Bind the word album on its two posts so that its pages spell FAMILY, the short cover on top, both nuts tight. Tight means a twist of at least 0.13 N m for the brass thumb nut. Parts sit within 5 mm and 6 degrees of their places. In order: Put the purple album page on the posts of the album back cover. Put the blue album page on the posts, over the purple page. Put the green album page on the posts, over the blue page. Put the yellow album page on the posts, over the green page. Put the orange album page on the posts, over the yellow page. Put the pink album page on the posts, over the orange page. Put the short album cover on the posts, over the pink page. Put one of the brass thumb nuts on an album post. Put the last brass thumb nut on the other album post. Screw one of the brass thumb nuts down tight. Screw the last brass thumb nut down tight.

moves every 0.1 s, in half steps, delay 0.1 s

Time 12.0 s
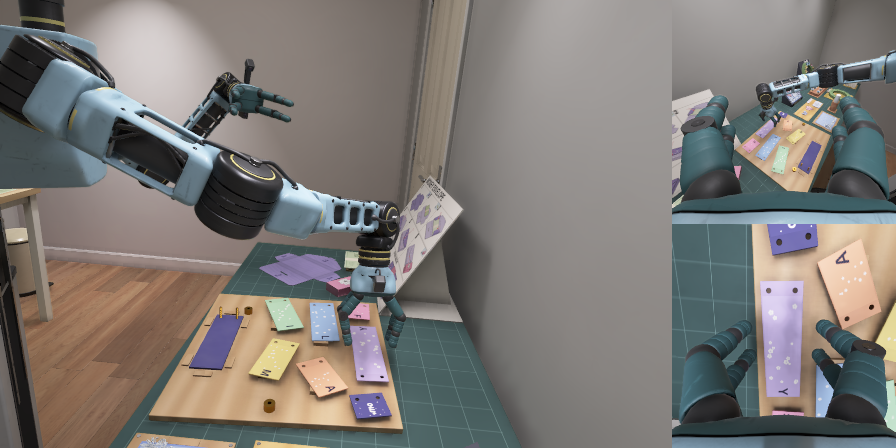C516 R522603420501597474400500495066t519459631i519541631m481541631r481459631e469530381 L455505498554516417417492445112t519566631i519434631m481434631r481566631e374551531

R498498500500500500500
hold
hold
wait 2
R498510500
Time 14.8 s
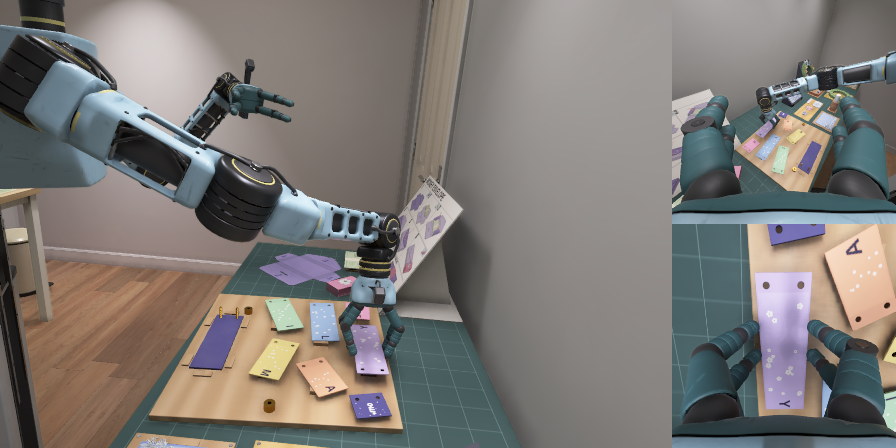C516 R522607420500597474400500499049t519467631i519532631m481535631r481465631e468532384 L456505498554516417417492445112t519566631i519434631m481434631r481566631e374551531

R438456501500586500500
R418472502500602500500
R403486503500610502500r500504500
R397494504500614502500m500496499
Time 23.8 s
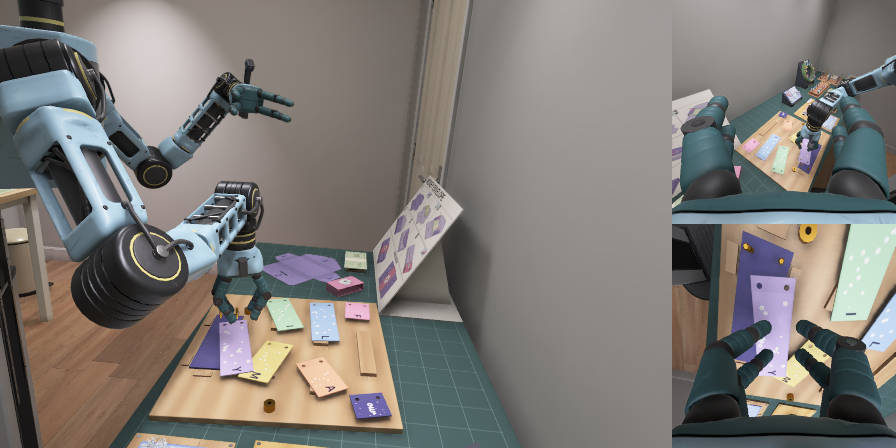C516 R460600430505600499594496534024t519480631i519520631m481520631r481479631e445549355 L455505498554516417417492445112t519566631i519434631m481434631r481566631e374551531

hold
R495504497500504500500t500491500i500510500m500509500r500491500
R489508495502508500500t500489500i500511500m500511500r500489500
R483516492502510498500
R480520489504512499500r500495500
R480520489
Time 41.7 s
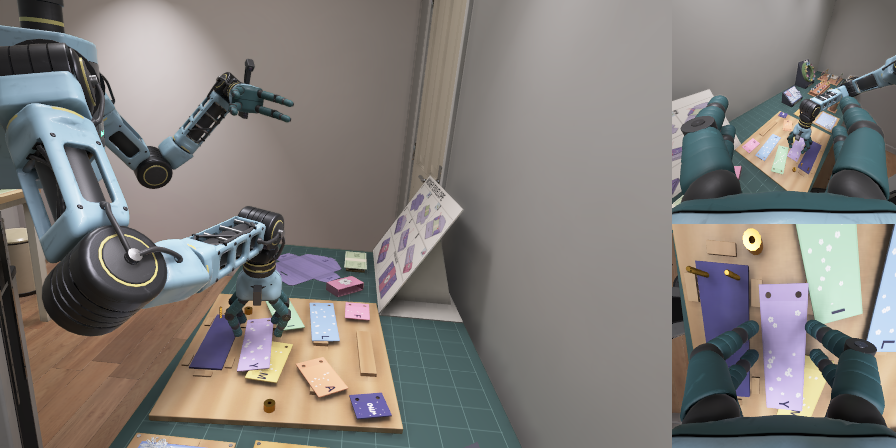C516 R468608432497598521599500511047t519466631i519529631m481539631r481461631e442548349 L455505498554516417417492445112t519566631i519434631m481434631r481566631e374551531

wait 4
R496504501
R495510503
R495514503
R498516502
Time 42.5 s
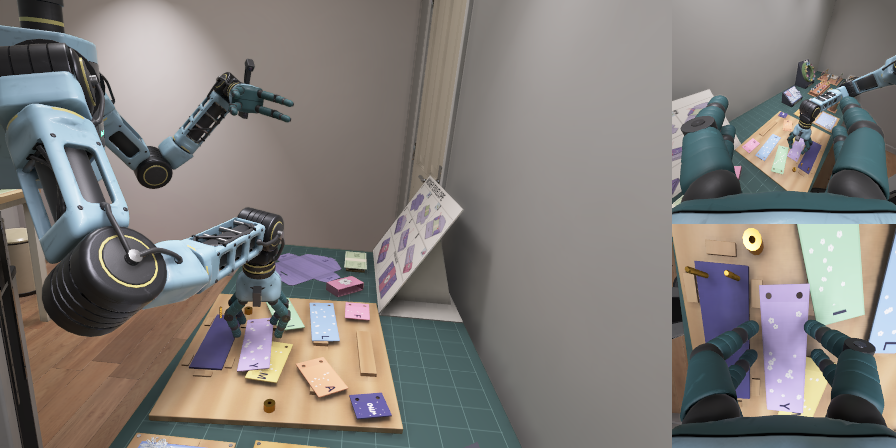C516 R468609432497598521599500511046t519466631i519529631m481540631r481460631e442548349 L455505498554516417417492445112t519566631i519434631m481434631r481566631e374551531

R498512502
R498510502
R498504500500502498500
R498502500
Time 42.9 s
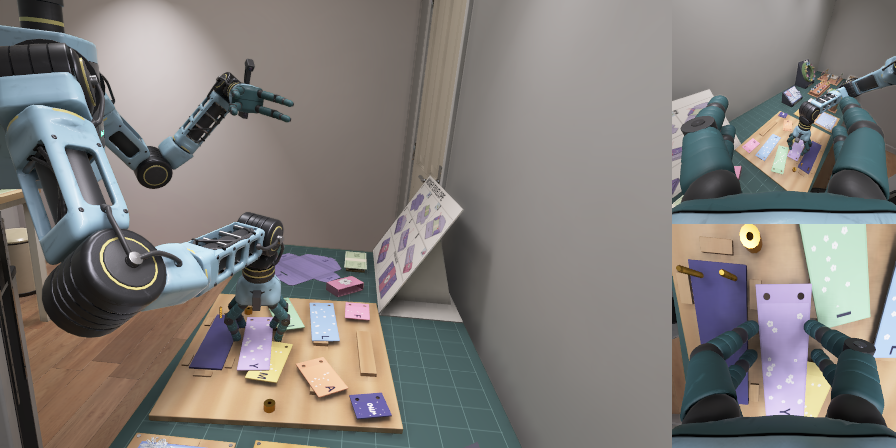C516 R468611432497598521599500511046t519466631i519528631m481540631r481460631e441549350 L455505498554516417417492445112t519566631i519434631m481434631r481566631e374551531

hold
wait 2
R498502500498500498500i500500501
R498502500499500496500
Ri500501501
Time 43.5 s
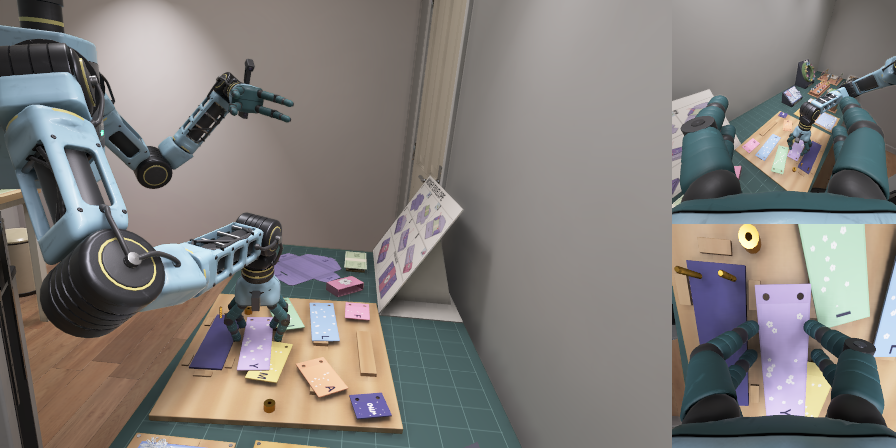C516 R468611432499598521599499510045t519466631i519528631m481540631r481460631e441549350 L455505498554516417417492445112t519566631i519434631m481434631r481566631e374551531

hold
Ri500502501
hold
Ri500502500
hold
Rm500492500r500509500
hold
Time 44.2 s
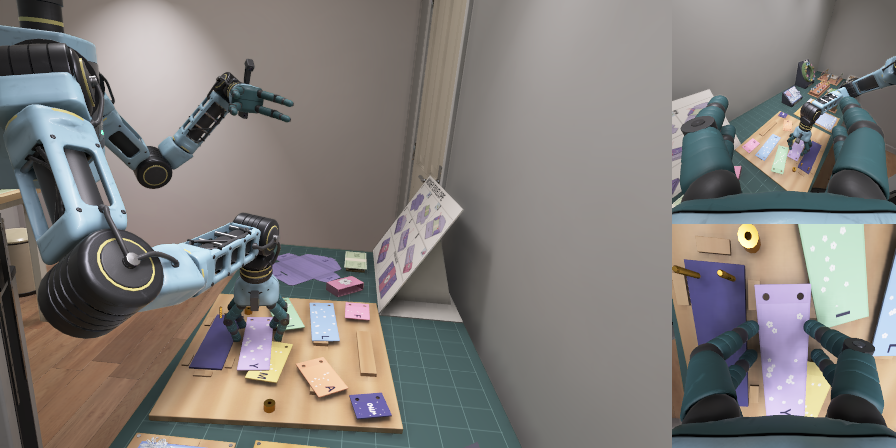C516 R468611432501598521599497510046t519466631i519528631m481540631r481460631e441549350 L455505498554516417417492445112t519566631i519434631m481434631r481566631e374551531

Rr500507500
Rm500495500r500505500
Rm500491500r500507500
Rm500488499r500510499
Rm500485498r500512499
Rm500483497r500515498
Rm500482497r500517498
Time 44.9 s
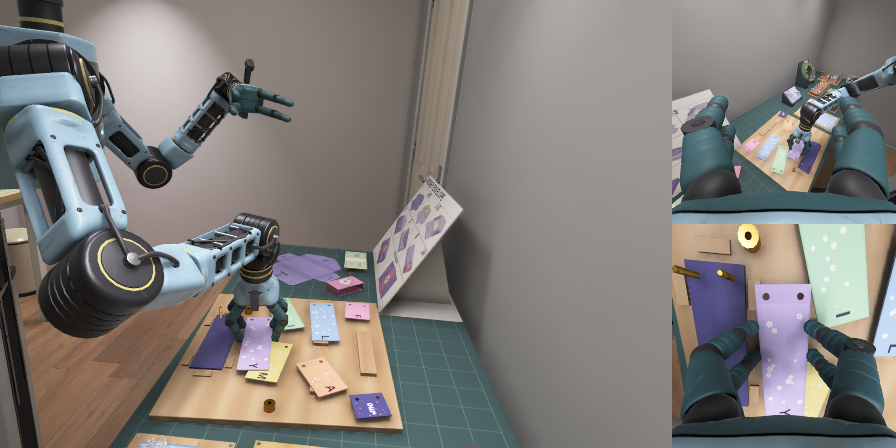C516 R468611433500598521599498510046t519466631i519528631m481533632r481466631e441549350 L455505498554516417417492445112t519566631i519434631m481434631r481566631e374551531

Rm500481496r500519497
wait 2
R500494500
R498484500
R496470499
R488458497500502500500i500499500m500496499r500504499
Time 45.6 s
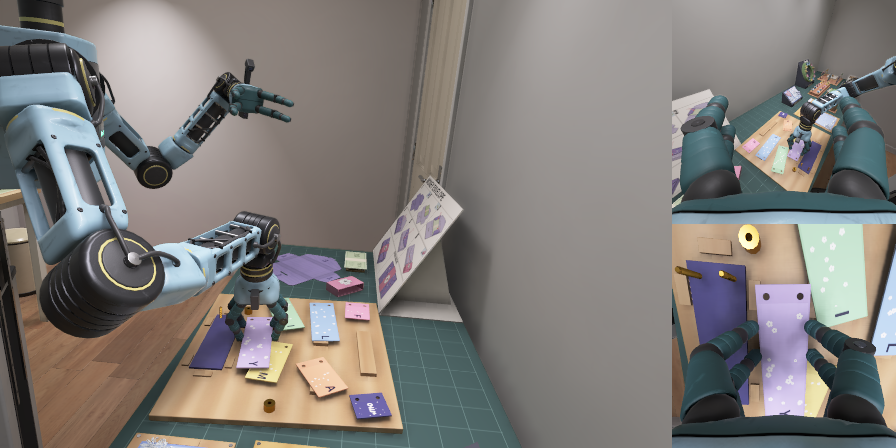C516 R468610433500598520599498510047t519466631i519529631m481533632r481466632e441549350 L456505498554516417417492445112t519566631i519434631m481434631r481566631e374551531

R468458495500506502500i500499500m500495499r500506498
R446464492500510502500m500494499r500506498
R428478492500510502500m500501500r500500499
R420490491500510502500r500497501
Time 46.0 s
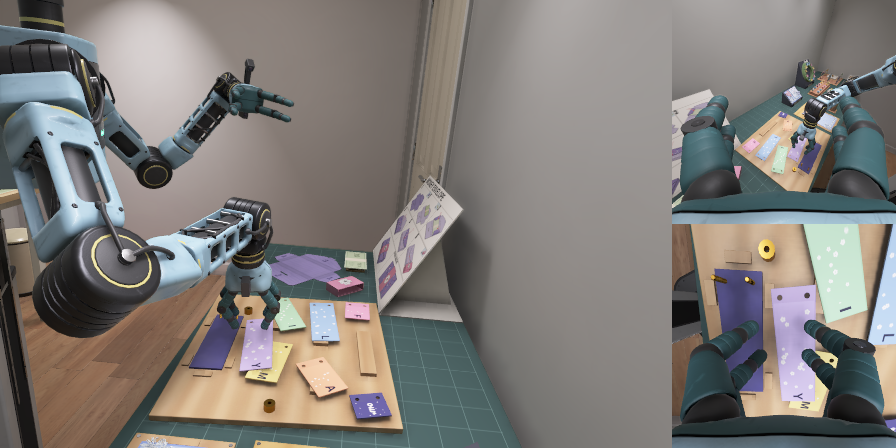C516 R463603432500598520600498507046t519466631i519529631m481528631r481472630e441548348 L456505498554516417417492445112t519566631i519434631m481434631r481566631e374551531

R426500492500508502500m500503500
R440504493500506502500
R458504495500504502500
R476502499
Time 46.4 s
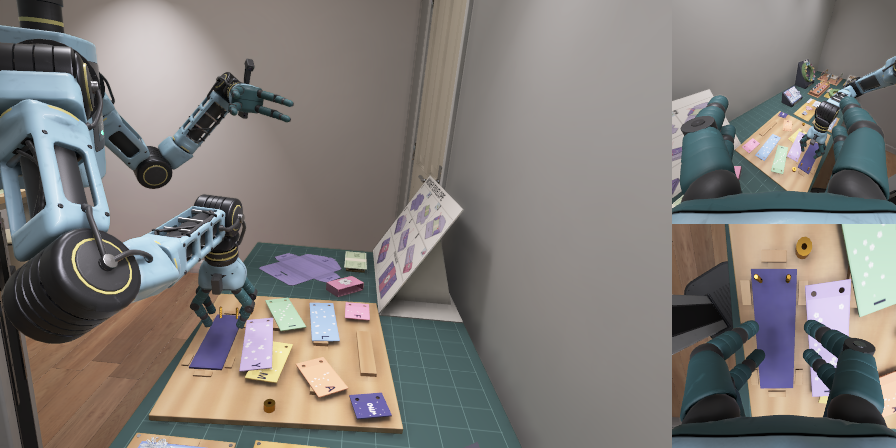C516 R451603430501598520600499502046t519466631i519529631m481531631r481469631e437548344 L455505498554516417417492445112t519566631i519434631m481434631r481566631e374551531

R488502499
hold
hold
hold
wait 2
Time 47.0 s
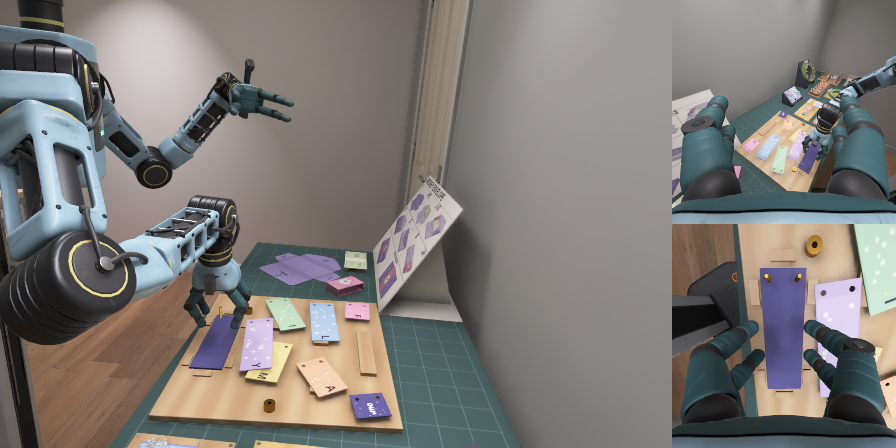C516 R449604430500598520600499502046t519466631i519529631m481531631r481469631e436548344 L455505498554516417417492445112t519566631i519434631m481434631r481566631e374551531

hold
R504498499500498500500
R512500501502494498500
R534502503502490498500
R554504506502488498500
R570508507502486498500
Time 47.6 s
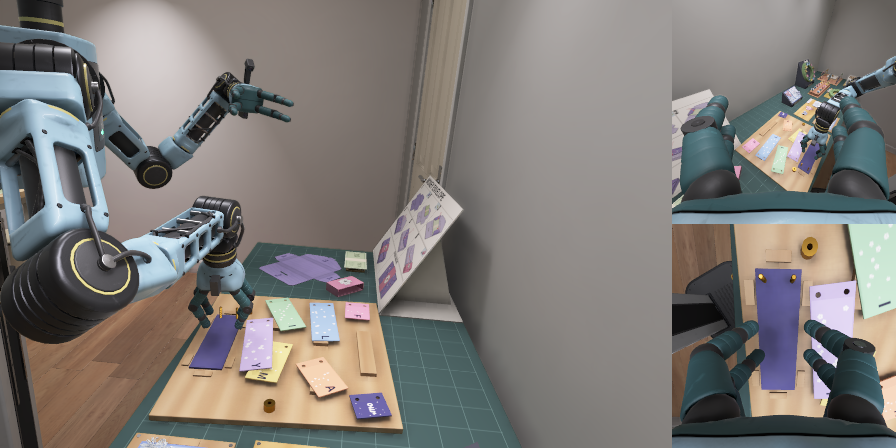C516 R452604431500598521600499505046t519466631i519529631m481531631r481469631e436548344 L455505498554516417417492445112t519566631i519434631m481434631r481566631e374551531

R576512506502488498500
R566514506502490498500
R553514503502492498500
R534512501
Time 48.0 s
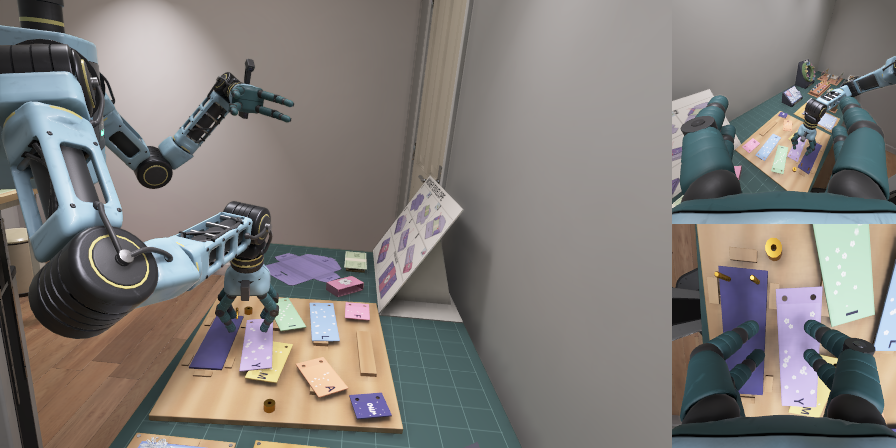C516 R464606432498598522599499512046t519466631i519529631m481531631r481469631e440548347 L456505498554516417417492445112t519566631i519434631m481434631r481566631e374551531

R520508500
hold
hold
hold
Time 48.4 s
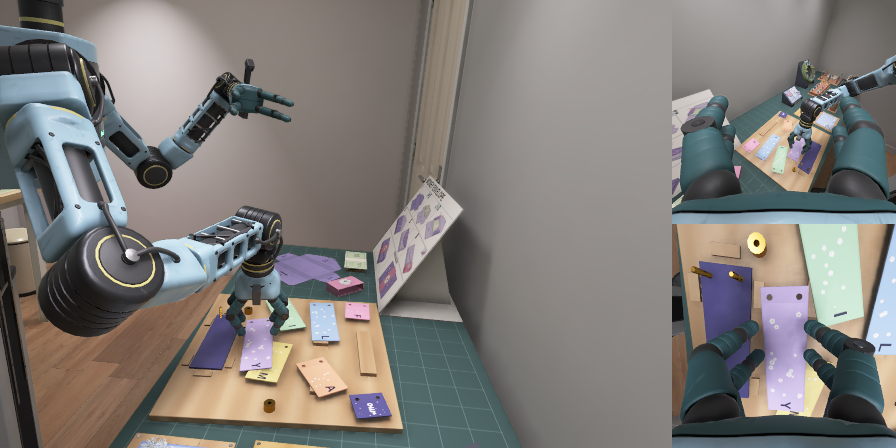C516 R468607432498597522599499513046t519466631i519529631m481531631r481469631e441548349 L455505498554516417417492445112t519566631i519434631m481434631r481566631e374551531

hold
hold
R498500500
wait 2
Rm500509501r500491500
hold
Rm500508500
hold
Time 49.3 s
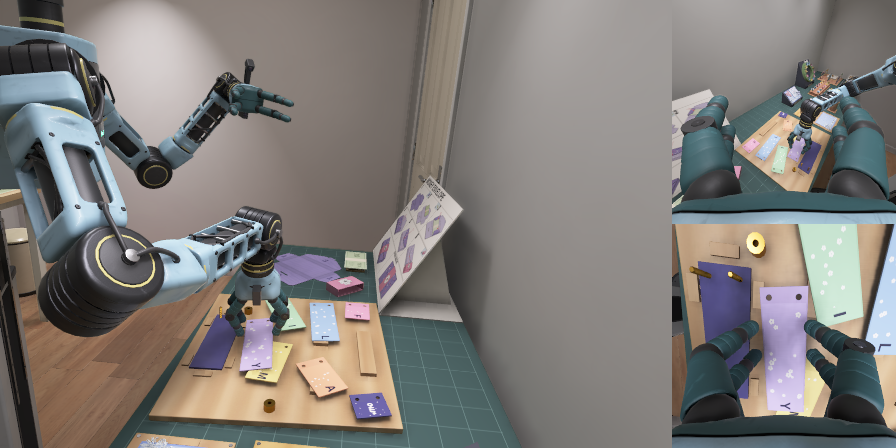C516 R468607432499597522599498513046t519466631i519529631m481536631r481464631e441548349 L455505498554516417417492445112t519566631i519434631m481434631r481566631e374551531

hold
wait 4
R498506500
R498512500
R498518500
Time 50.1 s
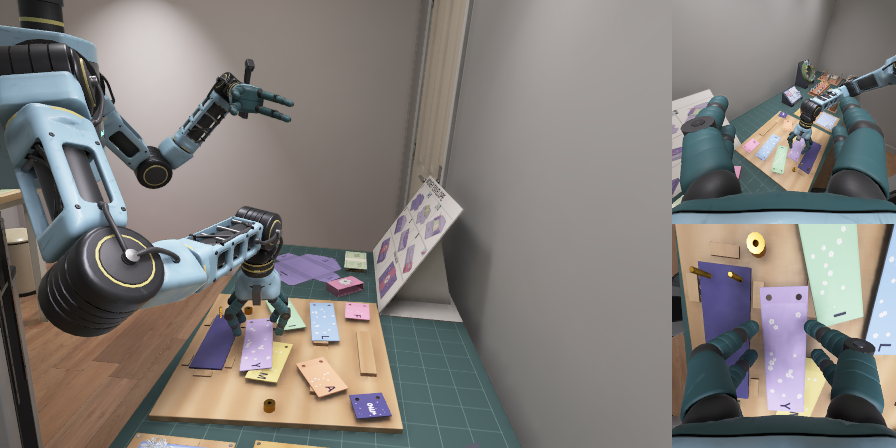C516 R468608432499597522599498513046t519466631i519529631m481540631r481460631e441548349 L455505498554516417417492445112t519566631i519434631m481434631r481566631e374551531

R498518500
R498514500
R498508500
hold
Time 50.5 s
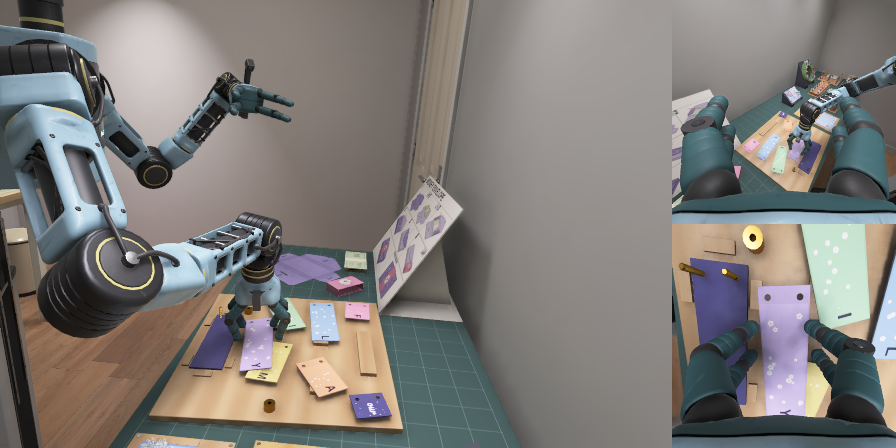C516 R468610433499597522599498513046t519466631i519529631m481540631r481460631e441549349 L456505498554516417417492445112t519566631i519434631m481434631r481566631e374551531

hold
hold
hold
R498500500496500501500
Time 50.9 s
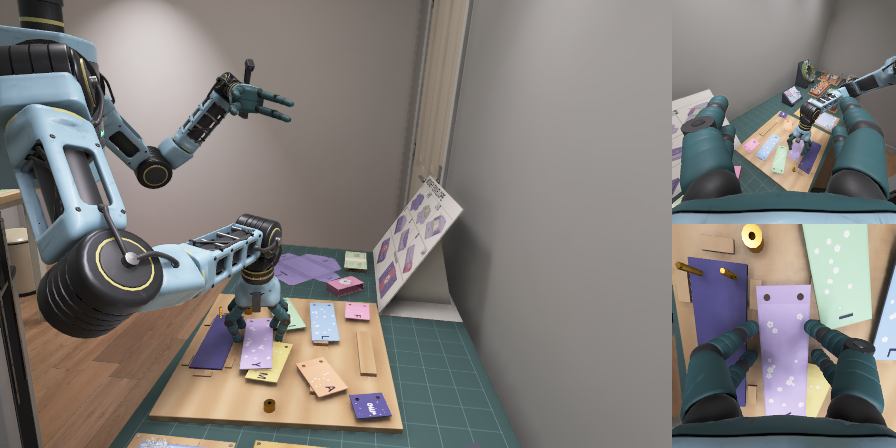C516 R468611433499597522599498513046t519466631i519529631m481540631r481460631e441549349 L455505498554516417417492445112t519566631i519434631m481434631r481566631e374551531

R498500500494500501500i500499499
R500500500493500503500
R500500500494500501500i500499499
Ri500499500
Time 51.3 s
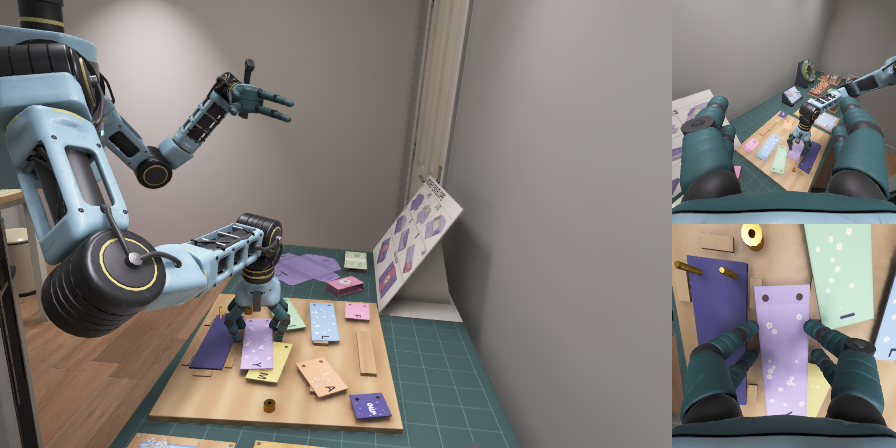C516 R468611432498598520599499513045t519466631i519528631m481540631r481460631e441549350 L455505498554516417417492445112t519566631i519434631m481434631r481566631e374551531

R498500500i500500501
hold
hold
Ri500501501
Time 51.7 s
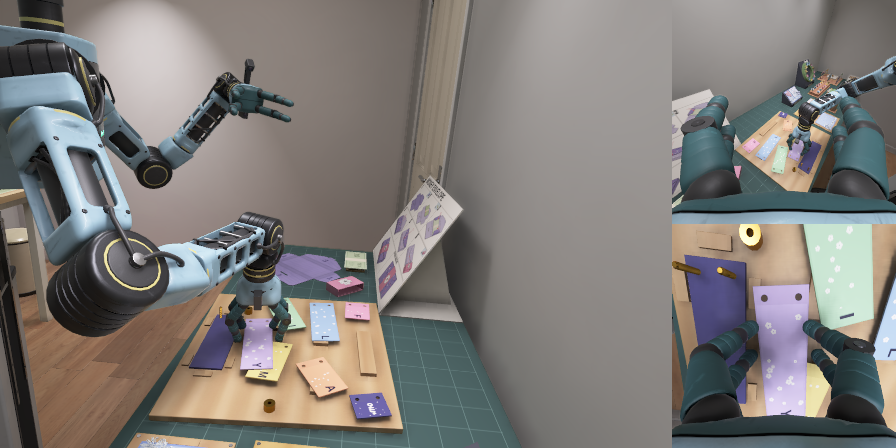C516 R468611433498598518599499513045t519466631i519527631m481540631r481460631e441550351 L455505498554516417417492445112t519566631i519434631m481434631r481566631e374551531

Ri500502501
Ri500503501
hold
Ri500504501
Ri500504500
Rm500494500r500505500
hold
Ri500503500r500505500
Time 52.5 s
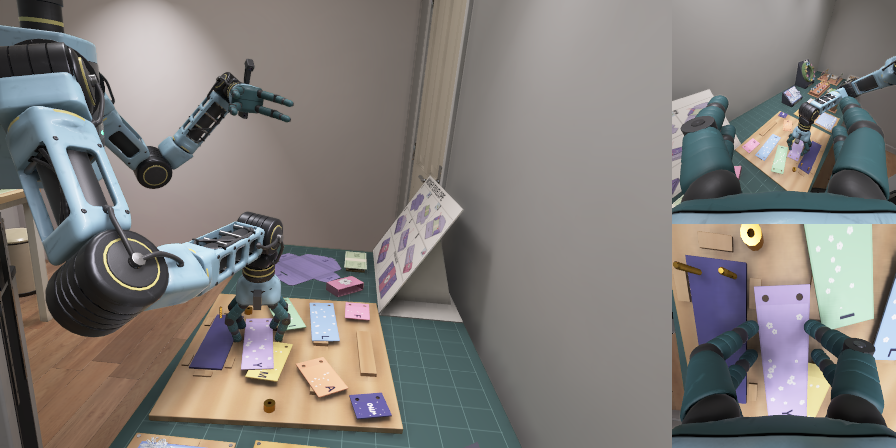C516 R468611433498598518599499513046t519466631i519529631m481539631r481461631e441550351 L455505498554516417417492445112t519566631i519434631m481434631r481566631e374551531

Ri500502500m500497500
Ri500501500m500495500
Ri500499500m500494500
Ri500498500m500493500
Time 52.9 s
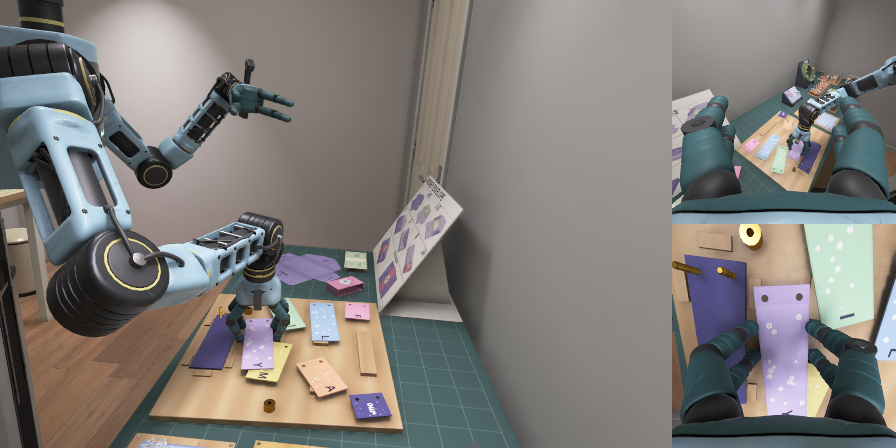C516 R468611433498598518599499513048t519466631i519530631m481535631r481465631e441550351 L456505498554516417417492445112t519566631i519434631m481434631r481566631e374551531

Ri500497501r500502500
Ri500496501r500504500
Rr500506499
hold
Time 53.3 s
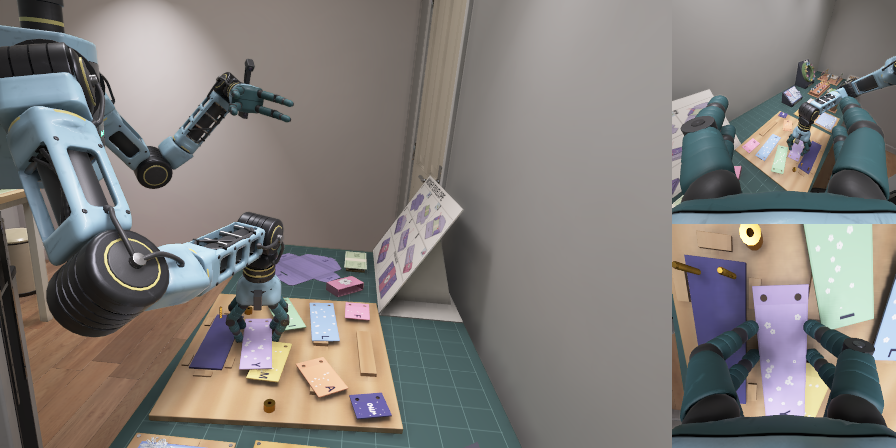C516 R468611433498598518599500513046t519466631i519528631m481533631r481464631e441550351 L455505498554516417417492445112t519566631i519434631m481434631r481566631e374551531

hold
Ri500501500m500501500r500501500
Ri500500499m500499500r500499500
R498496500t500499500i500501500m500501500
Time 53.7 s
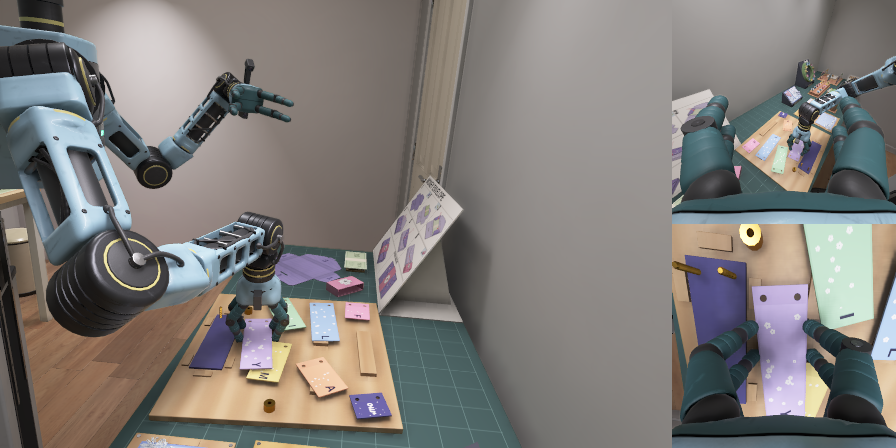C516 R468611433498598518599499513045t519466631i519527632m481533631r481464631e441550351 L455505498554516417417492445112t519566631i519434631m481434631r481566631e374551531

R498492500
R498486500
R498480500t500501500m500499500
R498478500
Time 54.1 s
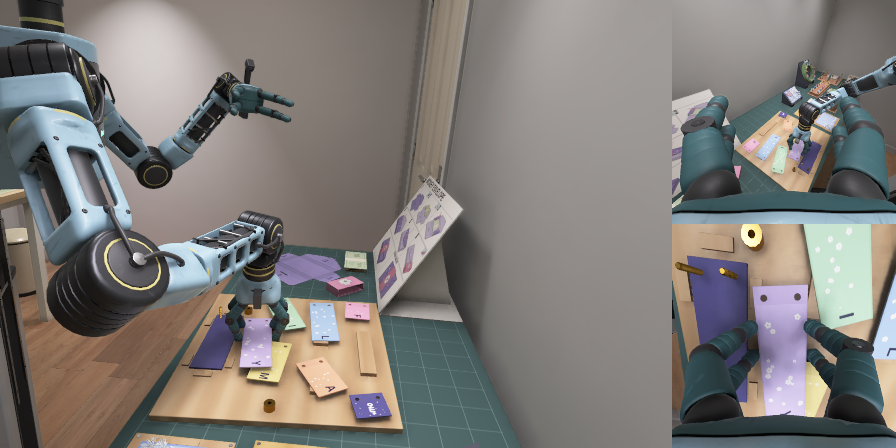C516 R468610433498598518599500513047t519465631i519528632m481534632r481463631e442550351 L456505498554516417417492445112t519566631i519434631m481434631r481566631e374551531

R500478500
R500484500
R500488500
hold
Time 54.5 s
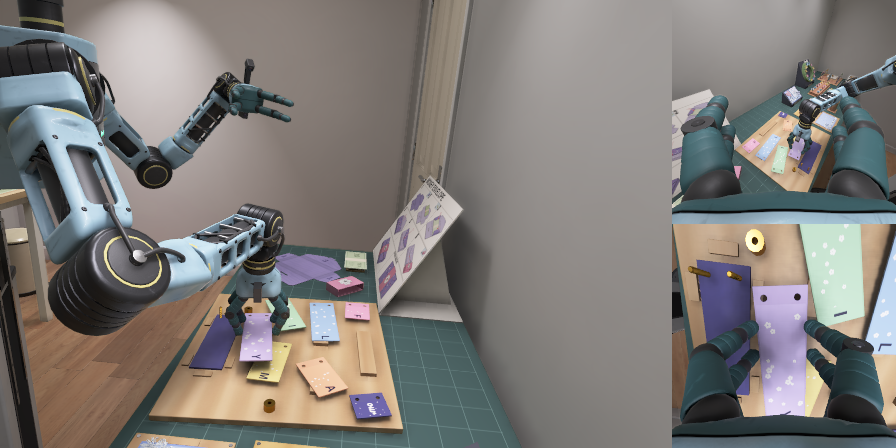C516 R468607433498598518599500513046t519466631i519528632m481534632r481463631e442549351 L455505498554516417417492445112t519566631i519434631m481434631r481566631e374551531

R498496500
hold
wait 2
R494492499
R490484498502504500500
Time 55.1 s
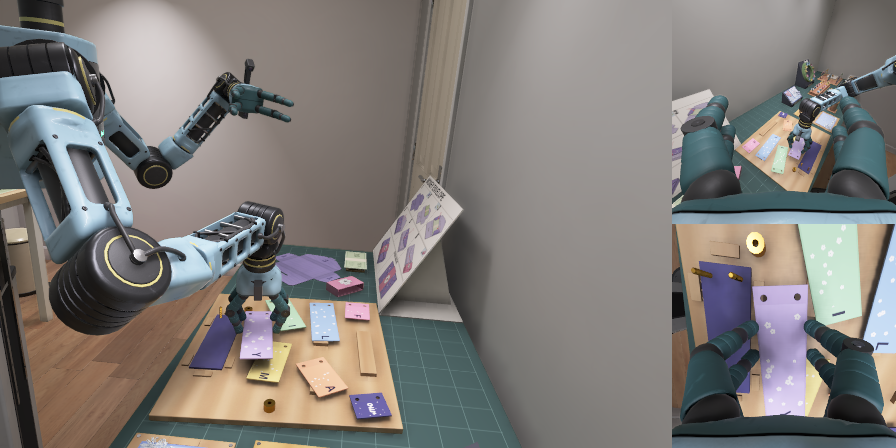C516 R468606433498598518599500513046t519466631i519529632m481534632r481463631e442549351 L455505498554516417417492445112t519566631i519434631m481434631r481566631e374551531

R472476496504508501500
R450476493506514501500m500498499
R430486491506516501500
R418494490506518501500
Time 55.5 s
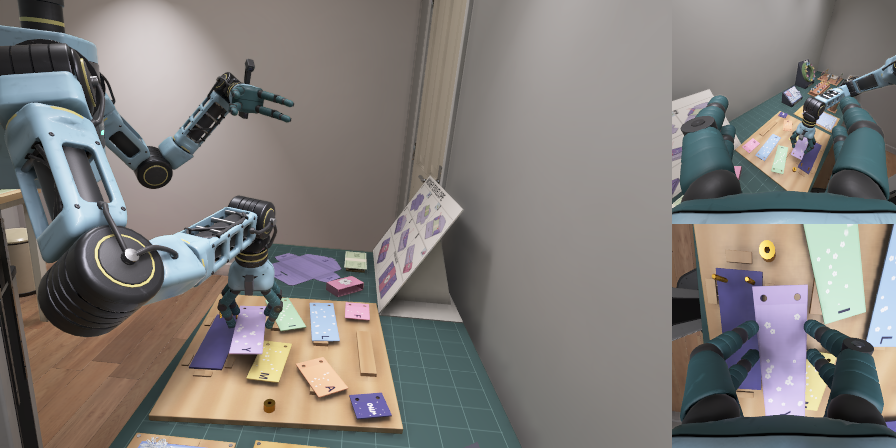C516 R463603432499598520600500509046t519466631i519529632m481534631r481463631e441548348 L456505498554516417417492445112t519566631i519434631m481434631r481566631e374551531

R424502492506514501500m500499500
R438504493504512501500
R458504495
R474504498
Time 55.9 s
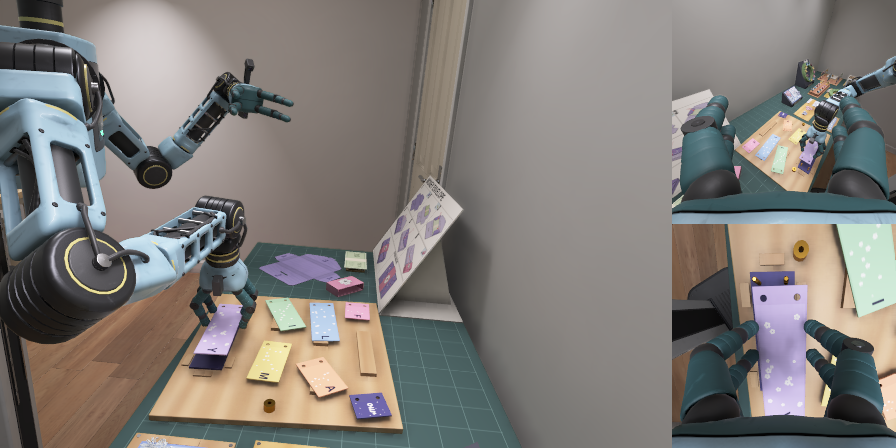C516 R453603431500597523600500501046t519466631i519529632m481534631r481463631e436547343 L455505498554516417417492445112t519566631i519434631m481434631r481566631e374551531

Rr500501501
hold
hold
Rm500499501
